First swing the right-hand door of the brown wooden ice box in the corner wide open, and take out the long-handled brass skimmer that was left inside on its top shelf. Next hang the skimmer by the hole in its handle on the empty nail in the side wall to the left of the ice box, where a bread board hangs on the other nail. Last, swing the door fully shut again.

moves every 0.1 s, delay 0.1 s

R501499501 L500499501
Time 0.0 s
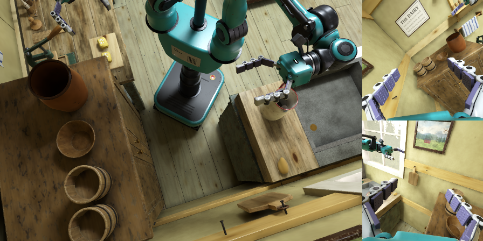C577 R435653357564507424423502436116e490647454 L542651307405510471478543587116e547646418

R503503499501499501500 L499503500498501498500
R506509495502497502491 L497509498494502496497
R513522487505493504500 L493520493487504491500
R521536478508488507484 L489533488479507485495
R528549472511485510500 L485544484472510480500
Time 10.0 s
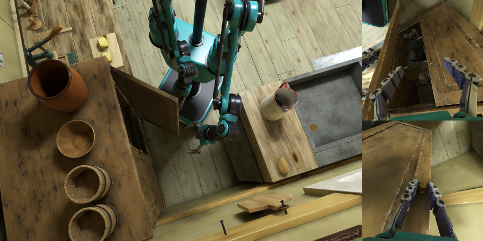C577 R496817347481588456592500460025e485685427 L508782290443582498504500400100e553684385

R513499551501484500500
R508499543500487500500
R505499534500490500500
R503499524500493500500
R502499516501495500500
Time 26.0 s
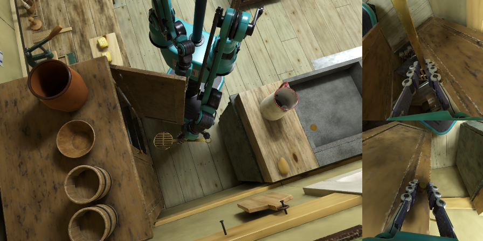C577 R501817367492588454598500482025e480682440 L503808291466591478489473404015e547686379

L533476466489509480500
L532473467489509480500
L531470467489509480500
L529466467489510480500
L527463467489510480500
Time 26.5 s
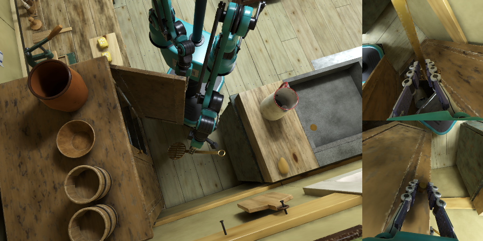C577 R501817367491588454598500482025e480682440 L516798278487594469468466411015e548685383

L526460467490510480500
L524458467490510480500
L523455467490511480500
L520453468490511481500
L518451468490511481500
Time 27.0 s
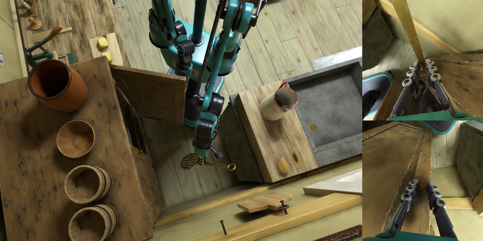C577 R501817367491588454598500482025e480682440 L527781264507590456445467423015e549685385

L515449468490511481500
L512448468489512480500
L509447469489512481500
L506446469490512481500
L503445469490512482500
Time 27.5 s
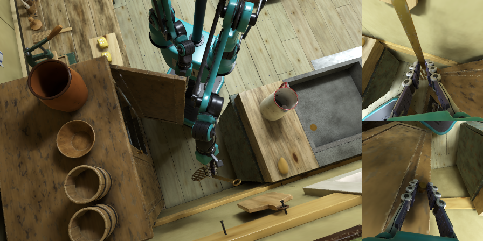C577 R501817367491588454598500482025e480682440 L532759250522578442425476439015e549684386

L500446469490513482500
L497446469489514483500
L493447470489514483500
L490451472490513484500
L487456475491512486500
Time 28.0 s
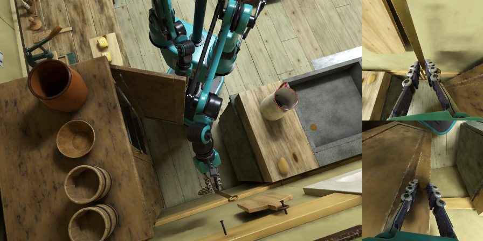C577 R501817367491588454598500482025e480682440 L531737236528563427410490458015e547685383

L487463479492511489500
L488471484493509491500
L492479489495506494500
L494486494497504496500
L497491497498502498500
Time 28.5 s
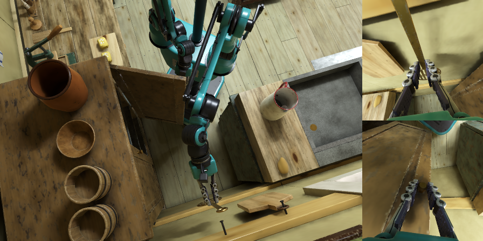C577 R501817367491588454598500482025e480682440 L527726228525553419405499470015e546686381

hold
hold
hold
hold
hold
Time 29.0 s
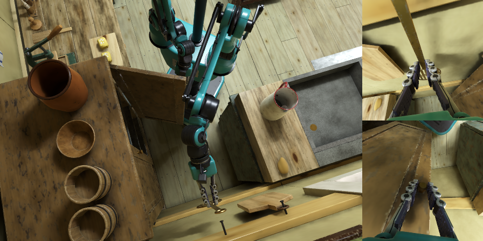C577 R501817367491588454598500482025e480682440 L526725228525552418404500470015e546686381

L499498503
hold
L499498503
hold
hold
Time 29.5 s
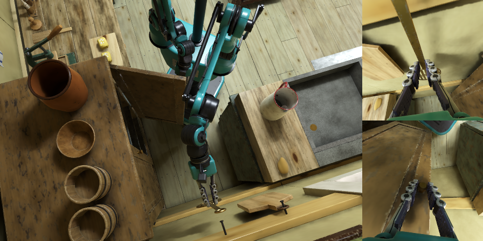C577 R501817367491588454598500482025e480682440 L526725228525552418404500470015e546686381

L500498499500500499500
L501499496
L503500490500500498500
L504500485500500497500
L505499482
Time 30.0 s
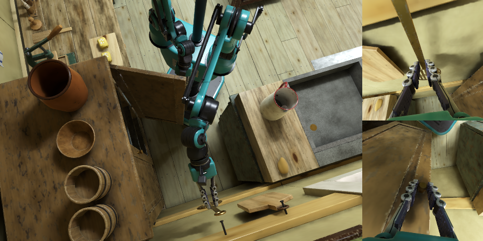C577 R501817367491588454598500482025e480682440 L527726224527551418405502470015e545687378

L506499482
L506500484
L505502487
L502503492
L501502496
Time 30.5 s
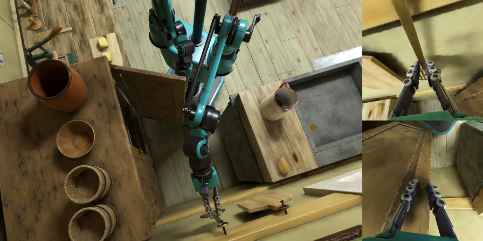C577 R501817367491588454598500482025e480682440 L529727217527551418405503470015e544689372

hold
L500499501
hold
hold
L500499501501500500527
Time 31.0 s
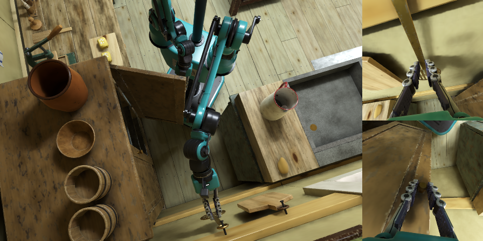C577 R501817367491588454598500482025e480682440 L529728217527551418405503470015e544689371

hold
hold
L500499501500500500500
hold
hold
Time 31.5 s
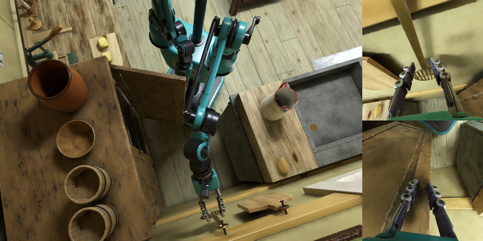C577 R501817367491588454598500482025e480682440 L529728217527552419405503470042e544690371

L499496504
L497494508
L494489517500500500507
L491483528
L488480540500500500512
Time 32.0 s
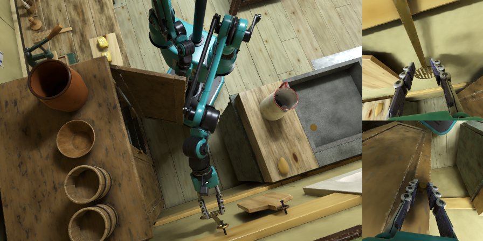C577 R501817367491588454598500482025e480682440 L527724223527552419404503471054e545688375

L485480550
L483482555500500500503
L483485555
L485488550
L487490542
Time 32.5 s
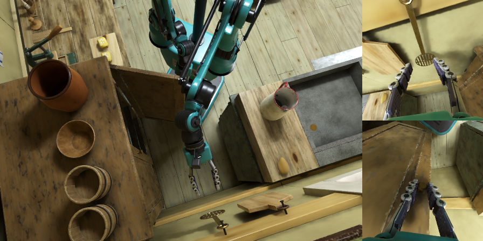C577 R501817367491588454598500482025e480682440 L521719243527551419404503471057e549683393

L490492532500500500503
L493494523
L496496514
hold
hold
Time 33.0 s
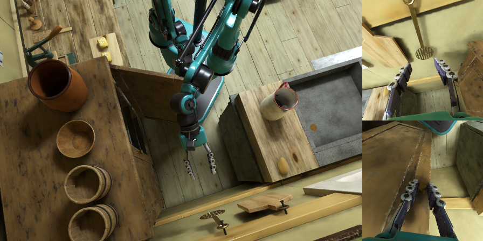C577 R501817367491588454598500482025e480682440 L518717253527551418404503471060e552682399

hold
R500499496500501500500
R499499490500503500500
R497499479500507500500
R494499468500511500500
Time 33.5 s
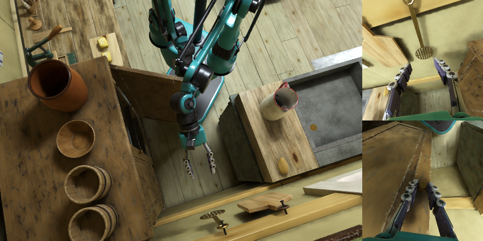C577 R500817362489588455597500476025e482683437 L518717253527552419404503471060e552682399

R490499455500515500500
R485499446500519500500
R479499440500521500500
R475499439499522500500
R470499440499522501500
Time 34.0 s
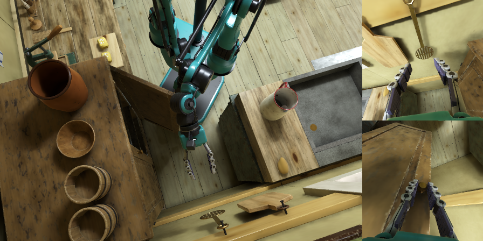C577 R493817340478589460587500452025e486686422 L518717253527552419404503471060e552682399

R466499442499522501500
R461499444499522501500 L500498502
R458499446499522500500
R454499449499522500500
R450499453499521500500
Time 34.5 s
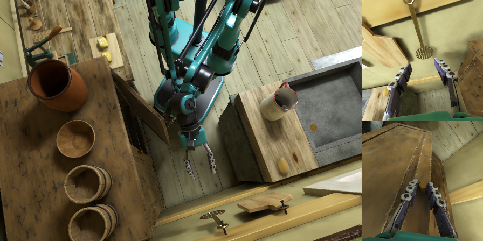C577 R477817316465589470566500425025e485693406 L518717253527552419404503471060e552682399

R447499457499521500500
R447499461499521500500
R450499468499519501500
R456499475500516501500
R466499483500512501500
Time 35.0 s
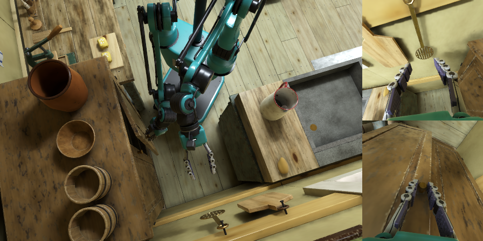C577 R455817299457589482540500408025e479701393 L518717253527552419404503471060e552682400

R474499488500508500500
R482499493499505500500
R487499495499504500500
R491499497
R493499498500502500500
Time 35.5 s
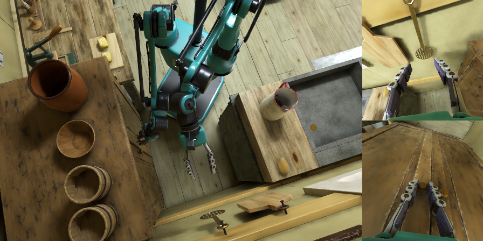C577 R447817295455588486530500405025e476704389 L518717253527552419404503471060e552682400

R495499499
hold
hold
hold
hold
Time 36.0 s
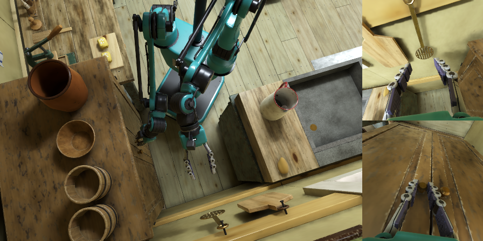C577 R445817295455588487529500404025e475704388 L518717253527552419404503471060e552682400

R499499501500500500518
hold
hold
hold
R500498501
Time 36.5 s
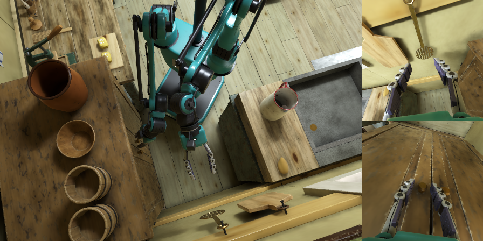C577 R445817295455588487529501404043e475704388 L518717253527552419404503471060e552682400

hold
R502495502
R504491502
R509482505499500500503
R515472508
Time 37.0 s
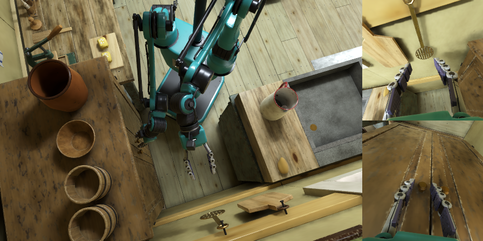C577 R447815295455588487529500404043e476703390 L518717253527552419404503471060e552682400

R523464514500500500509
R531460520
R536460525500500500504
R537461527
R534465526500500500503
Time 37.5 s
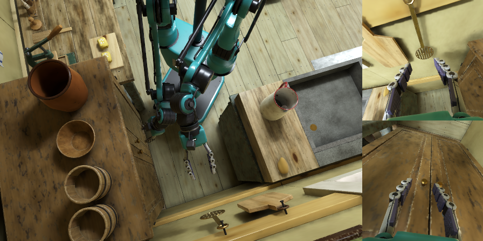C577 R460799303455588487529500404056e480694403 L518717253527552419404503471060e552682400

R528471522
R521478517
R514485512
R508491508
R504495504
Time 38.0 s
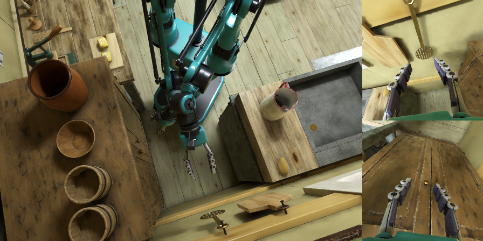C577 R469790310455588487529500404059e482689412 L518717253527552419404503471060e552682399

hold
hold
hold
hold
hold
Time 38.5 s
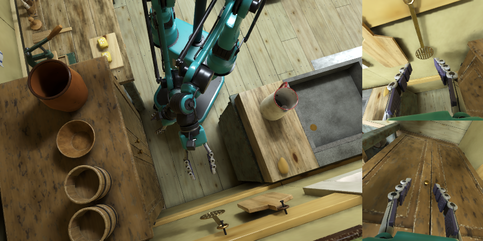C577 R469790310455588487529500404059e482689412 L518717253527552419404503471060e552682400

R500498501
hold
hold
hold
hold
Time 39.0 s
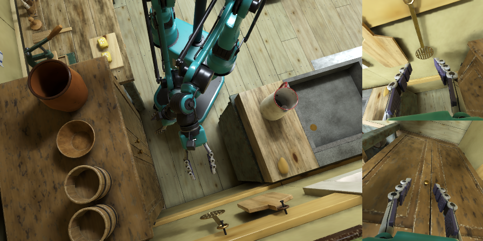C577 R470789310455588487529500404059e482689412 L518717253527552419404503471060e552682400

hold
hold
hold
hold
hold
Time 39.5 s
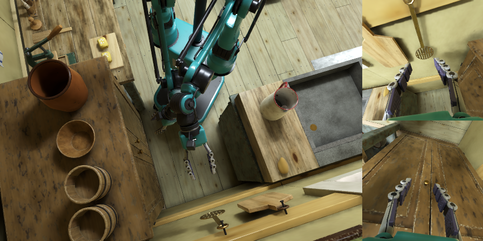C577 R470789310455588487529500404059e482689412 L518717253527552419404503471060e552682400

hold
hold
hold
hold
hold
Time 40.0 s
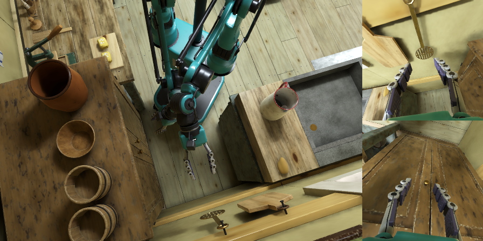C577 R470789310455588487529500404059e482689412 L518717253527552419404503471060e552682400

done
